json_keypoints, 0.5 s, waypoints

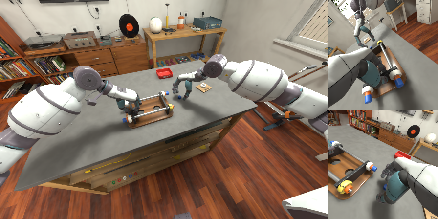R 704 -226 60, -12 25 -96, 93 37 -2, 59, tips 21 18 153, 34 97 154, 9 97 155. L 628 71 61, 0 0 -100, -14 99 0, 7, tips 23 -44 153, 31 -71 155, 5 -72 154. Camera 220 -17 519, 63 -14 -76, -22 -98 0
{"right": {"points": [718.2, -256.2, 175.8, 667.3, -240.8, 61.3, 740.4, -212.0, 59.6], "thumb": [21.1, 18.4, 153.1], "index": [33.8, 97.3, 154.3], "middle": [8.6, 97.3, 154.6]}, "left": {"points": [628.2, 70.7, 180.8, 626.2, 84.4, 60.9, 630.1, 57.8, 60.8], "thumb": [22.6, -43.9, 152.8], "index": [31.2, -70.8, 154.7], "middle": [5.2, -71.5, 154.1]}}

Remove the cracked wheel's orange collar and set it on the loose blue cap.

{"right": {"points": [706.5, -285.7, 164.0, 642.1, -229.5, 71.1, 717.4, -208.7, 64.6], "thumb": [21.3, 17.9, 153.1], "index": [33.8, 97.5, 154.2], "middle": [8.6, 97.5, 154.6]}, "left": {"points": [628.4, 70.9, 180.7, 626.8, 81.4, 60.7, 629.7, 61.6, 60.6], "thumb": [23.6, -57.9, 147.8], "index": [30.2, -59.8, 150.5], "middle": [6.2, -67.6, 152.1]}}
